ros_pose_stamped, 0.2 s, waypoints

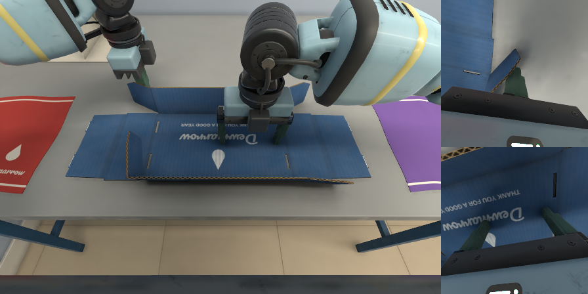R 487 -63 15, 1 0 -100, -1 -100 0, 105. L 620 181 32, 0 -1 -100, 100 0 0, 0. Base. Head 0 56. Camera 229 0 364, 56 0 -83, 0 -100 0
right_pose: {position: {x: 0.4866, y: -0.0626, z: 0.0149}, orientation: {x: -1.000, y: 0.004, z: -0.005, w: 0.000}}
right_gripper: {position: 0.1052}
left_pose: {position: {x: 0.6197, y: 0.1809, z: 0.0324}, orientation: {x: 0.708, y: 0.707, z: -0.005, w: 0.004}}
left_gripper: {position: 0.0000}
base: {forward: 0.0000, left: 0.0000, turn_left: 0.000}
head: {pan: 0.000, tilt: 0.979}

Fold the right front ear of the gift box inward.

right_pose: {position: {x: 0.4847, y: -0.0627, z: 0.0059}, orientation: {x: -1.000, y: -0.001, z: -0.001, w: 0.002}}
right_gripper: {position: 0.1053}
left_pose: {position: {x: 0.6041, y: 0.1956, z: 0.0314}, orientation: {x: 0.707, y: 0.707, z: -0.006, w: 0.003}}
left_gripper: {position: 0.0002}
base: {forward: -0.0001, left: 0.0000, turn_left: 0.000}
